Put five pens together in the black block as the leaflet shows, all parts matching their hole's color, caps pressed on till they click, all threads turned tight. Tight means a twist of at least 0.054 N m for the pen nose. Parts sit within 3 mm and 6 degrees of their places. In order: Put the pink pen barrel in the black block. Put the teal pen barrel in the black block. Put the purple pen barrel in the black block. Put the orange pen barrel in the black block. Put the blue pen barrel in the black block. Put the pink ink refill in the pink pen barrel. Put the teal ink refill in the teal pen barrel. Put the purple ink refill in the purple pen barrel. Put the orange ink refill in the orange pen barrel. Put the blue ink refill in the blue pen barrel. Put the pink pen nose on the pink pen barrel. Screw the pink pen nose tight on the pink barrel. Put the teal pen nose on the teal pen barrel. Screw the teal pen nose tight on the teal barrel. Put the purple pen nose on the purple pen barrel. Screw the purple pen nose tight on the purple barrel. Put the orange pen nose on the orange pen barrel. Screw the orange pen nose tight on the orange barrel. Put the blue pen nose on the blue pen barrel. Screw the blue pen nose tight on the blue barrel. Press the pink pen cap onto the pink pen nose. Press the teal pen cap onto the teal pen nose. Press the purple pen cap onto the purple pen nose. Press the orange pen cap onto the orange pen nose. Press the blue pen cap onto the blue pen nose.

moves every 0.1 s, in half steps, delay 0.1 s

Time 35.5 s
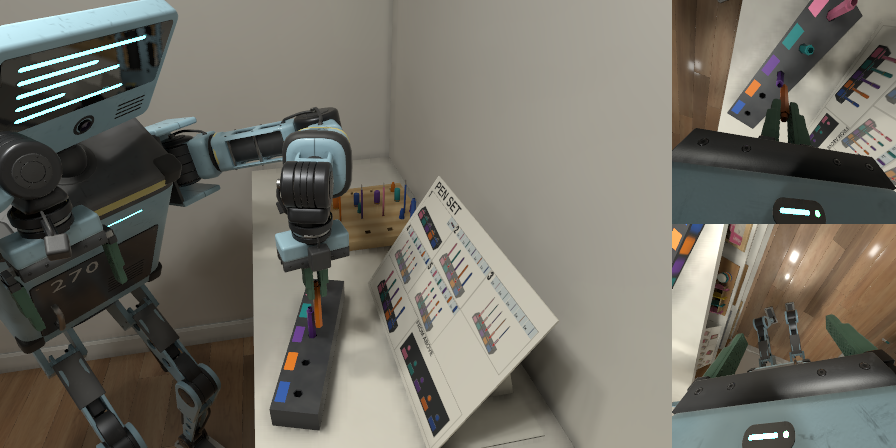C533 R406609373499600500438500421110e356569316 L487631394500600500593500535011e490587468

L479528456
L491526480
L497514495
L500506500
hold
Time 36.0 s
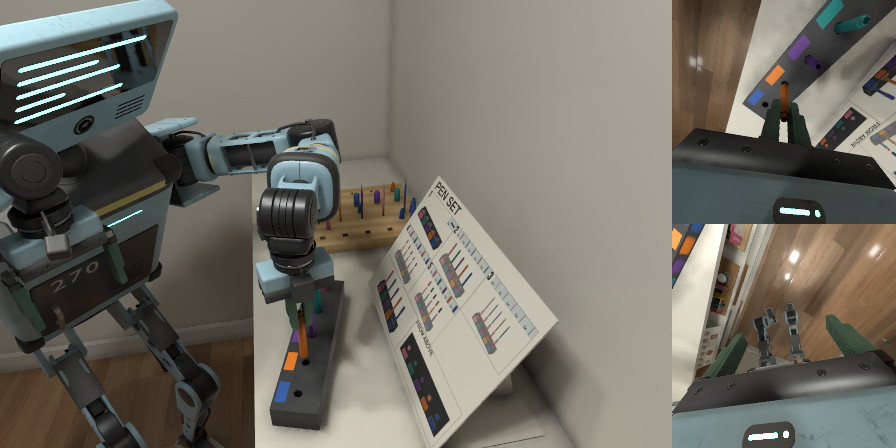C533 R406609373499600500438500421110e356569316 L483636386500600499593501537011e489590463

hold
hold
L501510502
L503518500
L503520500
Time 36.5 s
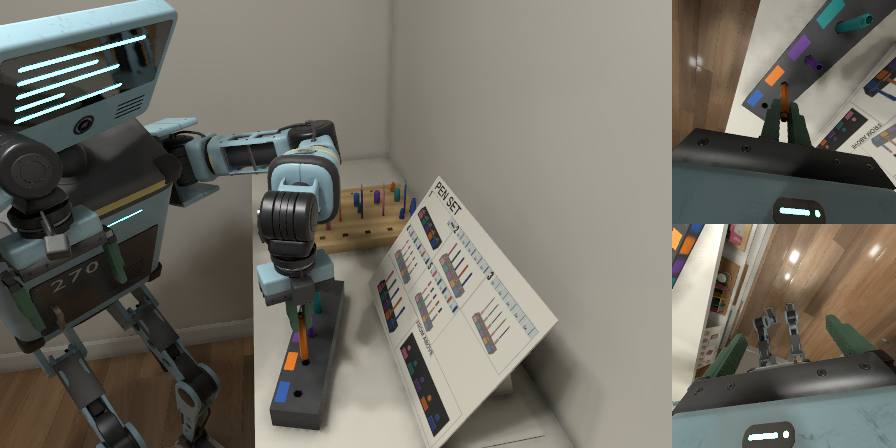C533 R406609373499600500438500421110e356569316 L483638386500600499593501537011e489591463

L500516500
L500520500
L500526500
L500534500e502508503
L500536500
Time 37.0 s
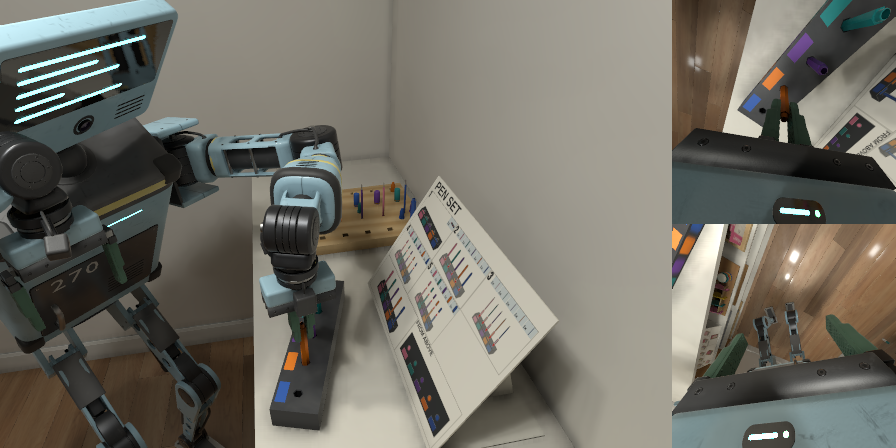C533 R406609373499600500438500421110e356569316 L483645386500600499593501537011e489593463

L500528500
L500518500
L500508500
hold
hold
L500502500500500500519
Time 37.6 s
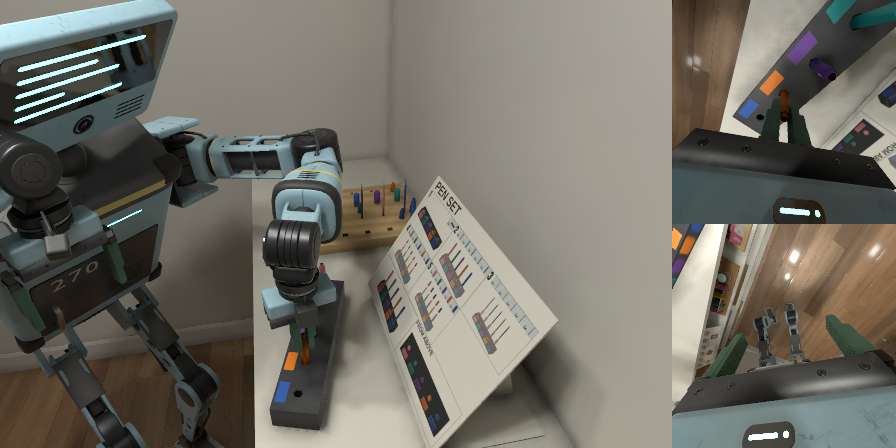C533 R406609373499600500438500421110e356569316 L483649385500600499593501537011e490595463

hold
L500500500
hold
L500492500
L500484500
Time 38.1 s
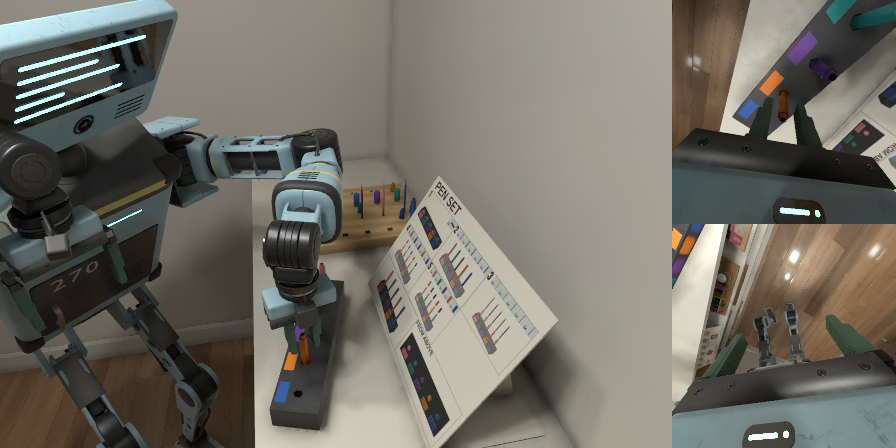C533 R406609373499600500438500421110e356569316 L483649386500600499593501537030e490595463

L500470500
L500454500
L507446510500504500500
L514446527500508500500
L528460551500516500500
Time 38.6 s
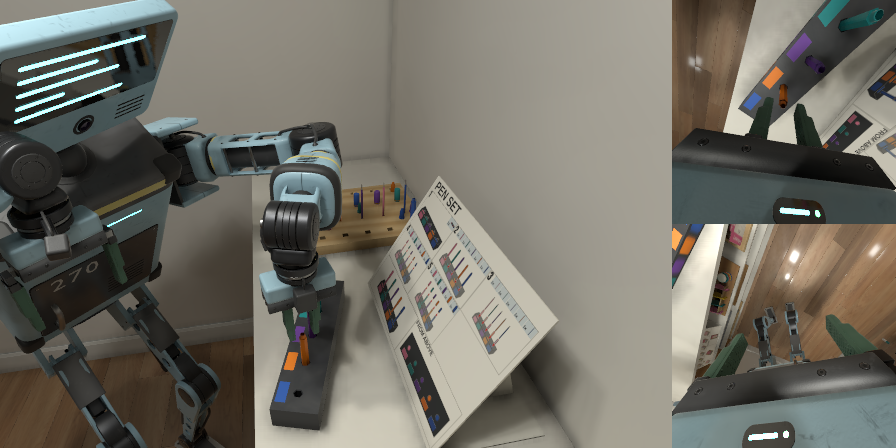C533 R406609373499600500438500421110e356569316 L484639387500600499594501535030e489590466

L543480575502524499500
L552494588500528500500
L553496590500528500500
L552498591500528500500e505506587
L552498591502530499500e499504586
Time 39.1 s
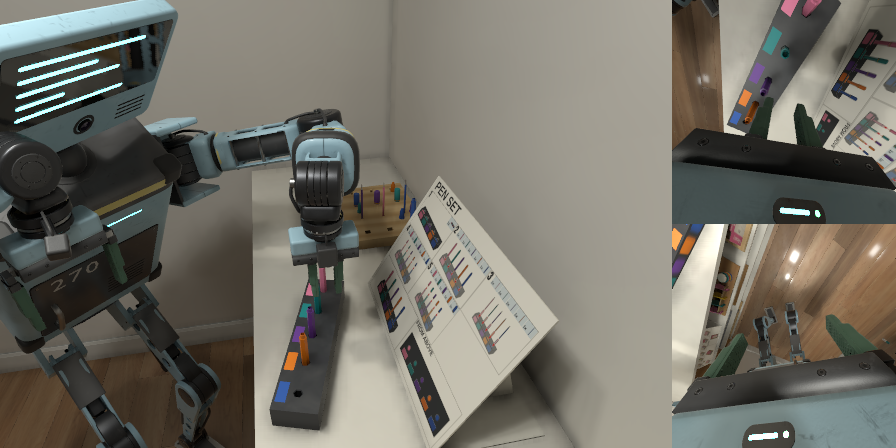C533 R406609373499600500438500421110e356569316 L496634409500600499599500512030e492591488

L553496593502530499500e496508581
L553496593501528502500e492512579
L552498591501528502500e488512574
L552498591500530500500e485508569
L553494590500530500500
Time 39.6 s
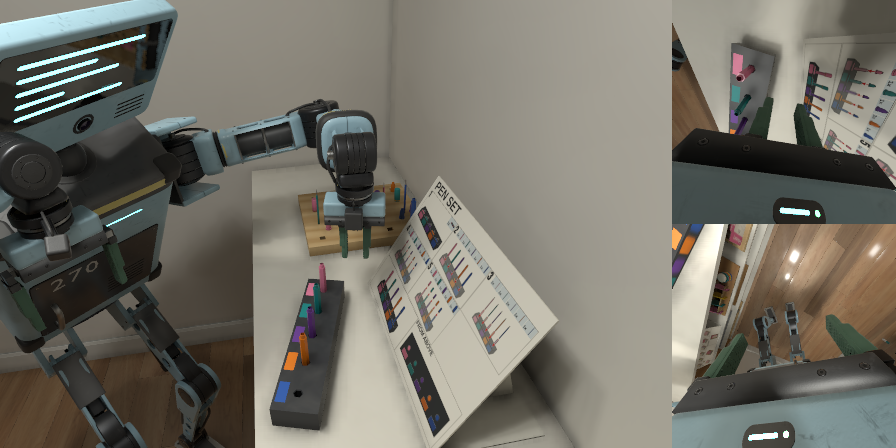C533 R406609373499600500438500421110e356569316 L510633434500600499599500484030e489593510

L553496590502528499500
L552498591502528499500
L552498591500530500500
L552496591500530500500
L553496590502528499500
